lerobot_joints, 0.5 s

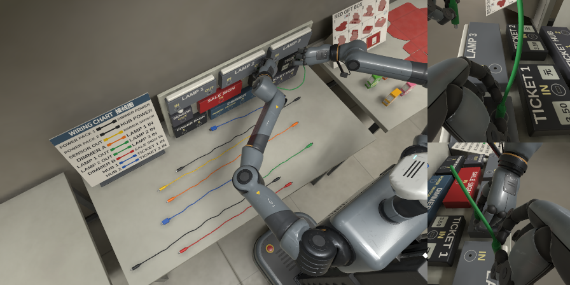R joints 77 96 -76 112 119 -15 -71, 667 -281 325, 78 -2 -63, 20 95 22, 0, tips 17 41 107, 25 63 109, 6 45 63, -14 43 56. L joints 70 16 -59 69 39 -31 -23, 749 -160 258, 76 -8 -64, -7 98 -21, 11, tips 17 -26 108, 26 -65 109, 6 -43 69, -13 -41 62. Torso joints 641. Base. Camera 185 489 1279, 35 -25 -90, -58 -81 0
{"right_j1.pos": 77.2, "right_j2.pos": 96.0, "right_j3.pos": -76.1, "right_j4.pos": 112.2, "right_j5.pos": 118.8, "right_j6.pos": -15.2, "right_j7.pos": -70.5, "right_grip.pos": 0, "right_thumb_x.pos": 16.9, "right_thumb_y.pos": 41.2, "right_thumb_z.pos": 107.3, "right_index_x.pos": 25.4, "right_index_y.pos": 63.0, "right_index_z.pos": 109.3, "right_middle_x.pos": 5.6, "right_middle_y.pos": 45.1, "right_middle_z.pos": 63.2, "right_ring_x.pos": -13.5, "right_ring_y.pos": 42.6, "right_ring_z.pos": 56.3, "left_j1.pos": 70.1, "left_j2.pos": 16.4, "left_j3.pos": -58.8, "left_j4.pos": 68.9, "left_j5.pos": 39.4, "left_j6.pos": -31.2, "left_j7.pos": -23.1, "left_grip.pos": 12, "left_thumb_x.pos": 16.9, "left_thumb_y.pos": -26.4, "left_thumb_z.pos": 108.1, "left_index_x.pos": 25.6, "left_index_y.pos": -64.6, "left_index_z.pos": 109.2, "left_middle_x.pos": 5.6, "left_middle_y.pos": -43.4, "left_middle_z.pos": 69.0, "left_ring_x.pos": -13.3, "left_ring_y.pos": -41.0, "left_ring_z.pos": 61.8, "t1.pos": 641.1, "forward.pos": 0.0, "left.pos": 0.0, "turn_left.pos": 0.0}

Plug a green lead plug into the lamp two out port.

{"right_j1.pos": 77.2, "right_j2.pos": 95.9, "right_j3.pos": -76.1, "right_j4.pos": 112.1, "right_j5.pos": 118.8, "right_j6.pos": -15.2, "right_j7.pos": -70.6, "right_grip.pos": 1, "right_thumb_x.pos": 17.7, "right_thumb_y.pos": 47.2, "right_thumb_z.pos": 104.2, "right_index_x.pos": 24.4, "right_index_y.pos": 57.0, "right_index_z.pos": 106.3, "right_middle_x.pos": 5.6, "right_middle_y.pos": 44.9, "right_middle_z.pos": 63.8, "right_ring_x.pos": -13.4, "right_ring_y.pos": 42.4, "right_ring_z.pos": 56.4, "left_j1.pos": 68.2, "left_j2.pos": 21.9, "left_j3.pos": -56.5, "left_j4.pos": 81.2, "left_j5.pos": 37.2, "left_j6.pos": -38.0, "left_j7.pos": -19.5, "left_grip.pos": 9, "left_thumb_x.pos": 16.9, "left_thumb_y.pos": -28.3, "left_thumb_z.pos": 107.1, "left_index_x.pos": 25.6, "left_index_y.pos": -63.7, "left_index_z.pos": 109.1, "left_middle_x.pos": 5.6, "left_middle_y.pos": -43.6, "left_middle_z.pos": 74.0, "left_ring_x.pos": -13.1, "left_ring_y.pos": -40.1, "left_ring_z.pos": 66.2, "t1.pos": 641.1, "forward.pos": 0.0, "left.pos": 0.0, "turn_left.pos": 0.0}
